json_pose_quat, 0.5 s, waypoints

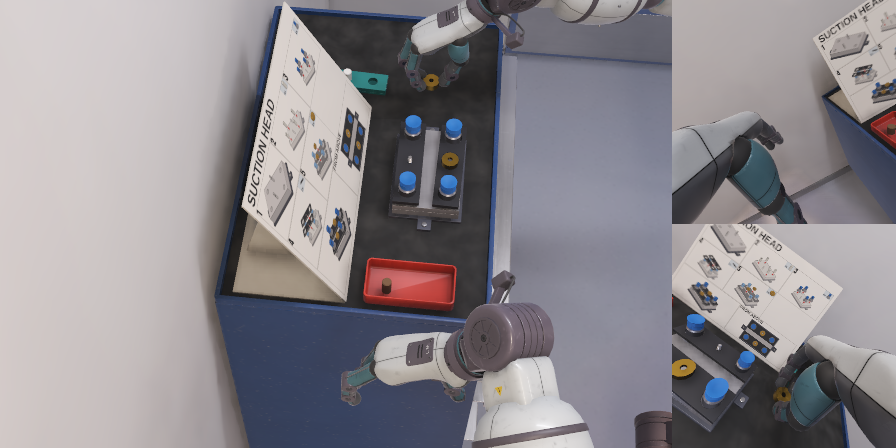R 660 -525 1056, 3 0 -100, 100 5 3, 20, tips 22 38 153, 33 79 154, 9 78 154. L 683 124 1140, 0 0 -100, -100 0 0, 119, tips 22 14 152, 30 -130 154, 6 -130 154. Base. Camera 709 729 2489, 6 -54 -84, -100 -8 -2
{"right": {"position": [0.660, -0.525, 1.056], "rotation": [0.010, 0.688, 0.725, 0.011], "gripper": 0.020, "thumb": [0.022, 0.038, 0.153], "index": [0.033, 0.079, 0.154], "middle": [0.009, 0.078, 0.154]}, "left": {"position": [0.683, 0.124, 1.140], "rotation": [0.001, 0.707, -0.707, 0.000], "gripper": 0.119, "thumb": [0.022, 0.014, 0.152], "index": [0.030, -0.130, 0.154], "middle": [0.006, -0.130, 0.154]}, "base": [0.000, 0.000, 0.000]}

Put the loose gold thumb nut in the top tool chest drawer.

{"right": {"position": [0.645, -0.603, 1.014], "rotation": [0.011, 0.720, 0.694, 0.005], "gripper": 0.006, "thumb": [0.023, 0.053, 0.149], "index": [0.032, 0.071, 0.152], "middle": [0.008, 0.071, 0.151]}, "left": {"rotation": [0.000, 0.707, -0.707, -0.002]}}
